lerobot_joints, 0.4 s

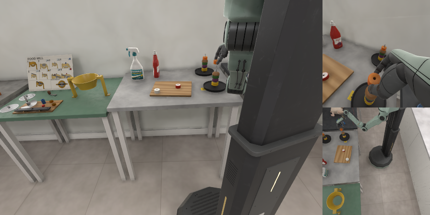R joints 42 35 100 34 -103 2, 630 -286 213, 13 39 -91, 95 -31 0, 18, tips 21 30 149, 23 82 150, 8 54 76, -13 51 68. Torso joints 666. Base. Camera -408 429 620, 81 -21 -54, -30 -95 -7
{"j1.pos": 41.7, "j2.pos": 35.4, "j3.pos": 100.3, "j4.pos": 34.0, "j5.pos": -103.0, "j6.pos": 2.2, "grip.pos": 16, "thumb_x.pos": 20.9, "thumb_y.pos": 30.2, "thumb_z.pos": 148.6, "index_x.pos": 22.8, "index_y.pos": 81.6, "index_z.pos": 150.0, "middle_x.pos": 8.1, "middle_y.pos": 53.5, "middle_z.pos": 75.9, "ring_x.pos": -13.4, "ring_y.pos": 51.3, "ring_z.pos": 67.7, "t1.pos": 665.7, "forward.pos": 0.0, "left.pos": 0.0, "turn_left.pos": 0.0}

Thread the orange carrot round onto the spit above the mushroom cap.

{"j1.pos": 42.1, "j2.pos": 35.5, "j3.pos": 99.9, "j4.pos": 34.0, "j5.pos": -103.4, "j6.pos": 1.7, "grip.pos": 3, "thumb_x.pos": 26.9, "thumb_y.pos": 65.2, "thumb_z.pos": 136.6, "index_x.pos": 25.8, "index_y.pos": 48.6, "index_z.pos": 137.8, "middle_x.pos": 8.1, "middle_y.pos": 53.0, "middle_z.pos": 76.6, "ring_x.pos": -13.3, "ring_y.pos": 50.5, "ring_z.pos": 68.2, "t1.pos": 665.7, "forward.pos": 0.0, "left.pos": 0.0, "turn_left.pos": 0.0}
